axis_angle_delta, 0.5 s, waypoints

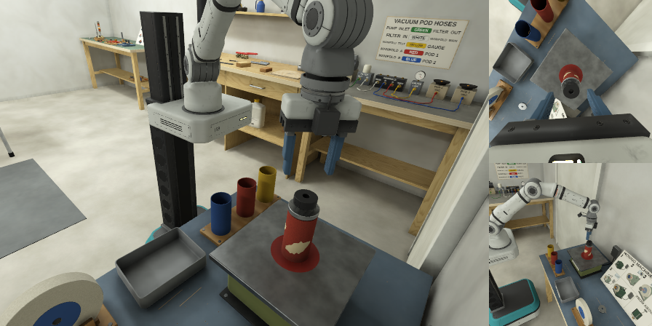R 647 -323 321, 1 0 -100, 75 66 0, 64. Base. Camera 791 -710 549, -51 70 -50, 79 61 5

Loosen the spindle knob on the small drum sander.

position: 0.9 -1.0 -3.7; rotation: 0.01 0.00 -1.00 62.0
base: 0.0 0.0 0.0
